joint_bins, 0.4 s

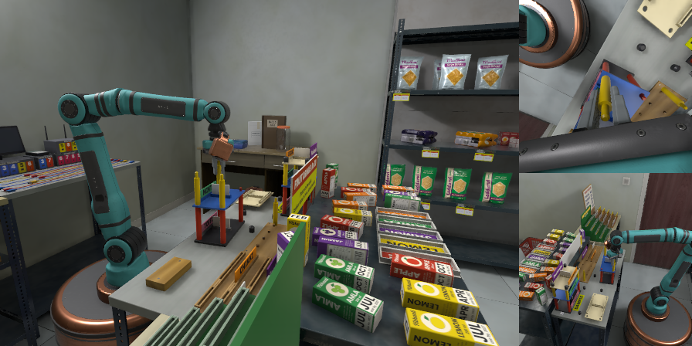R joints -48 -17 112 0 85 59, 342 317 203, 0 0 -100, 19 98 0, 17. Base. Camera 1304 -169 458, -79 56 -24, 57 82 1

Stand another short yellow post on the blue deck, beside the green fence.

128 128 130 128 126 128 0 128 128 128
